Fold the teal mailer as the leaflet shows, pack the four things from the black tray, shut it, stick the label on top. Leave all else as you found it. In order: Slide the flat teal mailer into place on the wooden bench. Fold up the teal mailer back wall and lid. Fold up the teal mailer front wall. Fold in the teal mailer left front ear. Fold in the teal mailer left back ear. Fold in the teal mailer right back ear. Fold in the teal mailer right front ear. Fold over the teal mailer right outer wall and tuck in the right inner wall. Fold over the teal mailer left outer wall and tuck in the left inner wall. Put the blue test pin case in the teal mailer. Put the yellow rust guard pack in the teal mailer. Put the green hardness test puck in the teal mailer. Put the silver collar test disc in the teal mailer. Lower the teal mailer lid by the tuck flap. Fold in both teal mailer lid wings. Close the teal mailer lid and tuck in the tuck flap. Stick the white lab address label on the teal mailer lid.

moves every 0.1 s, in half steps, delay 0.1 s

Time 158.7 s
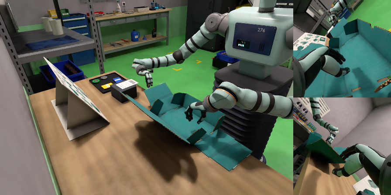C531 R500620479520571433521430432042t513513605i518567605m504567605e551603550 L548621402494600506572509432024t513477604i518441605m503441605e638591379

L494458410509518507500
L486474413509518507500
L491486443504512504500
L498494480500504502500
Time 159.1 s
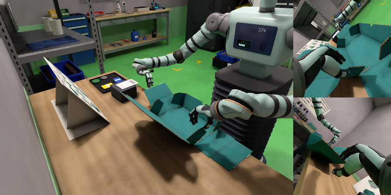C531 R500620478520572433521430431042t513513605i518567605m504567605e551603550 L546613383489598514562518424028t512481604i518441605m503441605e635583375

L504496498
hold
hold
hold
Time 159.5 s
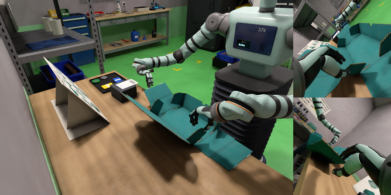C531 R500620479520572433521430431042t513513605i518567605m504567605e551603550 L546613382489598514561518423028t512481604i518441605m503441605e633581375

L502498500
L504498500
R504496502
hold
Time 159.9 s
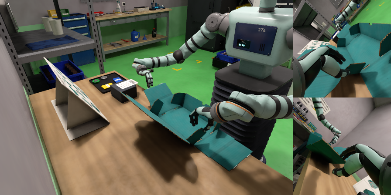C531 R500620479520572433521430431042t513513605i518567605m504567605e551603550 L546613382489598514562517423028t512481604i518441605m503441605e633582375

hold
hold
R493500495t500501500i500499500 L502512502t500496500i500504500m500504500
R485502489m500499500 L502526504t500495500i500505500m500505500
R483502488i500499500 L500532504i500505500m500505500
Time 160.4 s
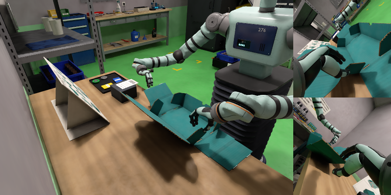C531 R500620478520572433521430431042t513513605i518567605m504567605e550603550 L546614382489598514561517423026t512480604i518442605m503441605e633582375

R485502489 L500530504t500496500i500505500m500505500
R491502489 L502522504t500497500i500505500m500505500
R497504490 L502512502t500497500i500505500m500505500
R503504490 L502506502t500496500i500506500m500506500
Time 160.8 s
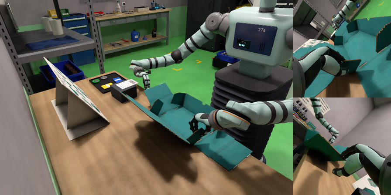C531 R496621476520572433521430431040t513513605i518566605m504566605e547601545 L546621383489598514561518423014t513475604i518448605m503448605e633585377

R509506489 L502502502t500496500i500506500m500506500
R511506489 Lt500496500i500506500m500506500
R509506491 L504500502t500496500i500505499m500505499
R511500489 L504500504t500499500i500502499m501502499
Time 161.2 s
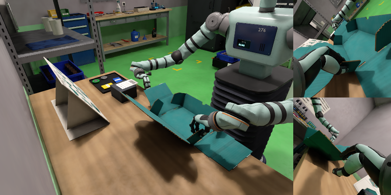C531 R497623473520572433521430431040t513513605i518566605m504566605e548602544 L546622383489598514562518423004t513471604i518455606m503454606e633585378

R514492483 L507502505t501489496i499507496m501504497
R520482474 L513504509496500504500t503479491i499512494m501507496
R525470468 L517504512497500506500t504473486i498516491m500509495
R525466466500498500500 L519504514497500506500t504475487i500517491
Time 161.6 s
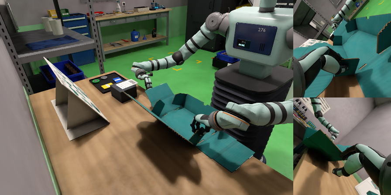C531 R499622469520572433521430431040t513513605i518566605m504566605e549604543 L547623385488598512561517423000t513468604i516458604m504457604e635587377

R523466468 L517506514497500506500t504476488i501518490m501508496
R521470472498496500500 L515506515497500506500
R519474472498492498500 L516508517496500504500t503477488i499519490m502507497
R525470462498490498500 L516510517496500504500
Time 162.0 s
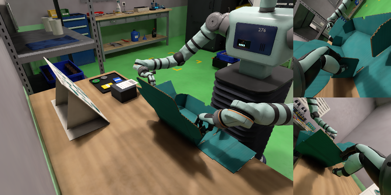C531 R504615462521572434522430432040t513513605i518566605m504565605e550605542 L550624387483598509561518422000t513467603i517457605m503458604e641591377

R534468451498490500500 L515510515497500506500
R541474442498490500500m500501500 L511508511
R544482438500488500500 L507508507500502502500
R541500446502490502500 L507512507500502502500
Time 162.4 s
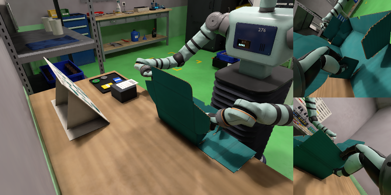C531 R511610452527571435527429434040t513513605i518566605m504565605e549604537 L552626390479598506560518422000t513467603i517457605m504458604e646594378

R536514460502492502500 L507516507498500502500
R534524475504492504500e512510475 L505518506
R531528483509492505500 L502520504
R521528488513492505500 L502518502t501478489i498521488m500506497
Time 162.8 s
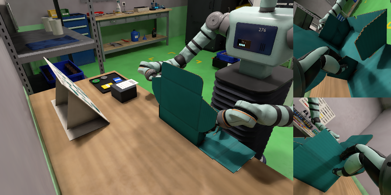C531 R520613443530573438533431435040t513513605i517565605m504566605e550606531 L553629391477597505560518422000t514466603i517457605m504458604e647596379

R513528491515490507500 L502518502t502477489i498519490m500507496
R507518493
Ri501498500
hold
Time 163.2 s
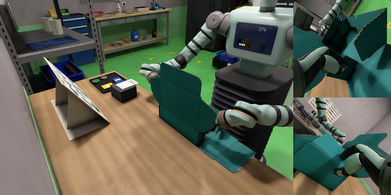C531 R523618441531578446539438432041t513513605i517568605m504566605e549605529 L553629391477597505560519422000t514466603i518457605m503458604e647596379

Ri502497500
R502502498502500502500t500503500i501497500m500497500
R507504493504498504500t500505500i501495500m500495500
R513504489506498503500i500495500
R513504487508498503500t500504500i500495500m500495500
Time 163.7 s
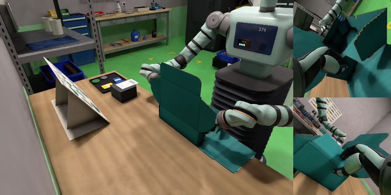C531 R523618441530579447540439432037t513515605i518567605m503564605e549605528 L553629391477597505560518422000t514466603i518457605m503458604e647596379

R511506489511498505500i500496501
R507506493513498509500t500503499i500499500m500500501
R506508495515500509500t500511497i500494499m500498500
R504512498517500508500t499500500i501498500m500501501
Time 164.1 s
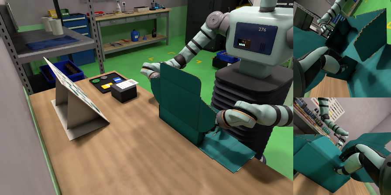C531 R525618439528583452542444428028t513519604i517561605m503559604e548604528 L553629392477597505560518422000t514466603i518457605m503458604e647596379

R504514498517500508500i501500500
R504514498511500507500t500501500i501497500m501499501
R504516498506498503500t500498500i501498500m501500501
Rt500498500i501497500
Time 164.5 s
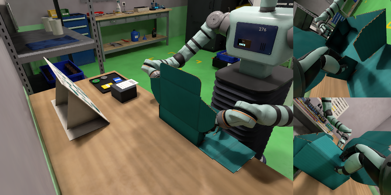C531 R525618439523588458544452424027t512521604i517562605m503560604e546603528 L553629391477597505560518422000t514466603i518457605m503458604e647596379

Ri501497501
Ri501496501m500500502 L504516500500500500500t502478489i498518491
L508514497493496507500t502480491i498516492m501506497
Ri501495500 L512512495485494513500t502482492i498515493m501505498
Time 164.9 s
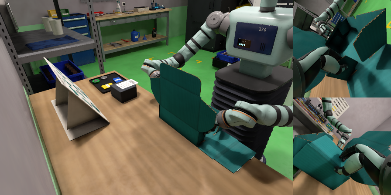C531 R525617439524588459545452424029t512520604i517562605m503560605e546602528 L553629391476597505560519422000t514466603i518457605m503458604e647596379

L513510493484492518500t502483493
L513510493484492520500t502484494i498514494e540532518
Ri501494499 L513510493482492522500t502485494i497512494m501507496
L514508495480494522500
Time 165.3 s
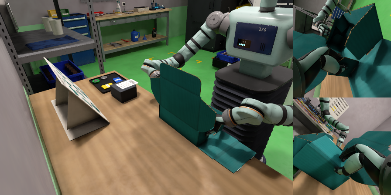C531 R525617439524588459545452424028t512519604i517561606m503559605e546602528 L555629390464593492562517424000t512467603i520458605m503456605e655601381

L514508495478494522500t504484493i497510495
L511506493478494524500t506485494i502510496m501509495
Ri501493500m500501502 L510506495480496522500
Rm500502502 L508506499480496522500
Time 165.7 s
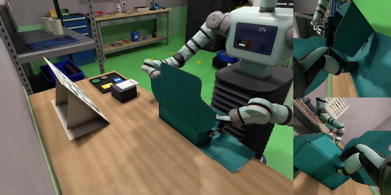C531 R525617439524588459545452424028t512519604i518561605m503559605e546603528 L557629388449582475563516424000t509467603i516458604m504454606e664607386

Ri501493499 L508506501482494522500t508485494i499508496m500511494
R504518500 L508506501484494520500
L506504501489498511500
Ri500492498 Lt509484494i500507497
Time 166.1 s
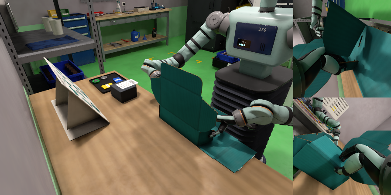C531 R525617439524588459545452424028t512519604i518561606m504559605e546603528 L558629388438569463563516424000t509467603i517459604m505454606e670612392

hold
hold
L500508498t510487495i499505498m499509495
Ri500492499 L498512498500498500500t510488495i499504498
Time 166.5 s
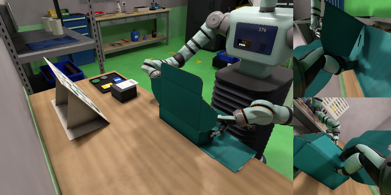C531 R525617439524588459545452424028t512519604i518560605m503559605e546603528 L558629388437568462563516424000t510467603i518459604m505454606e671612392

L498514498500496500500t509490496m499508495
Ri500492499 L496518496t509491497i499503499m500508496
Rm500502501 L493522495498498498500t508491497i500501500m501507497
L491524493498500496500t503492497i499505498m501505498
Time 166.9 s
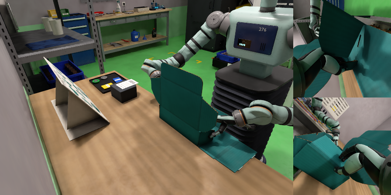C531 R525617439524588459545452424028t512519604i518560606m503560605e546602528 L558630388438568462564516424000t511468603i517459604m503454605e670613393

Ri500491498 L489526493498500496500t502492498
L489524495496498498500i500505498e489508515
L492518497496498498500i500503499e491510515
L494514499496498498500
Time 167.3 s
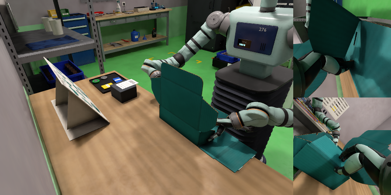C531 R525617439524588459545452424028t512519604i518560605m503559605e546602528 L556633387441570461564512424000t511470604i517460604m503455605e667612393

Rm501502502 L496512498m500503499
Lt504492497
L498508498
hold
R502516500504500502500t500496500i499495499m501506501 Lt505488496i500504498m500504499
R502508502496500496500t500494500i499498499m501510501 L500508498502500500500t506480492i499510495m501507497
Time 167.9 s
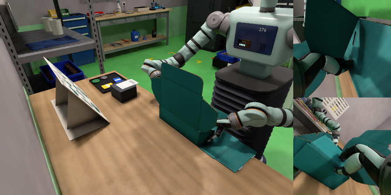C531 R525617439524588459545452424028t512519604i518560605m504559605e546603528 L556634387441571461564511424000t511469603i517459604m503455605e666613393

R502498504485500491500i499499499m500511501 L500508498504500500500t507473487i499514492m501509496
R497484508479502488500i500501500m500508501 L500508498506500499500i499515492m501510495
R492474519479504488500m499500499 L502508498508500497500
R479470538481508490500i500504500m499497499 L502508496510502495500
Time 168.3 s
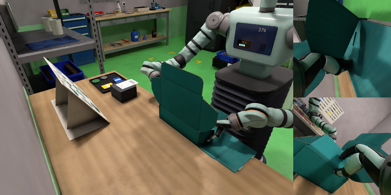C531 R525615440530580448540440430038t512514604i517560605m504570606e548605529 L556635388442573464564513424000t510468603i517460604m504455605e667613393

R465472559483510492500i500505500m499496499 L502508496513504493500
R457490574489512495500 L502508496515506491500
R456516584494514497500m500499500 L500508496515506491500
R466536588498516498500 L499508494515506489500
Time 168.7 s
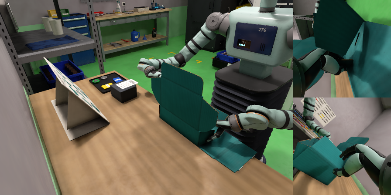C531 R516612454528573437531431434039t512513604i517565605m503566605e550606538 L556634387444579473562518423000t510467603i518460604m504455605e665610389

R484546586500516498500 L501510494515506489500t509475487
R518542585500516500500 L502510496
R554534581500516500500 L502510498504500498500
R583526567500516500500e608532564 L502510498
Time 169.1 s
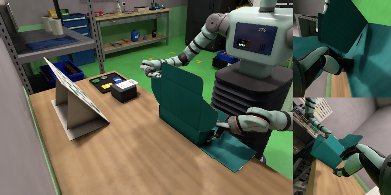C531 R516621473520572434522430431040t512513604i517565605m503566605e559609551 L556635387448583482560521423000t510466603i518459604m504455605e663607386

R603520545502516500500e623532551
R615514505502518500500
R620512469502518500500 Lt510476488i498516491m500511495
R607516440502516500500
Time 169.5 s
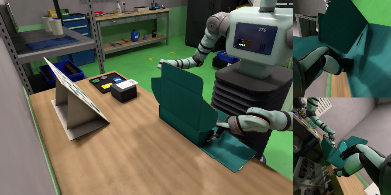C531 R539626480510573432512432428040t512513604i517565605m503566605e586616563 L556635387447583482560521423000t510466603i518459604m504455605e663607386

R591522421502514498500
R566518413502512498500e554514459
R544510416502508500500e512508475
R516498436500504500500e484506481 Lt511476488m499512494
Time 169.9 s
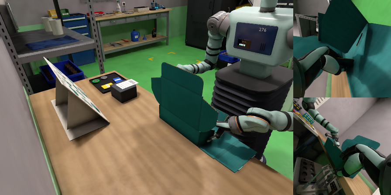C531 R556630463504574433504433426040t512513604i517565605m503566605e606620556 L556635387447583482560521423000t510466603i518459604m505455605e663607386

R490488459
R479484472500500500500
R480486480 Lt511476487m502511495
R489490489
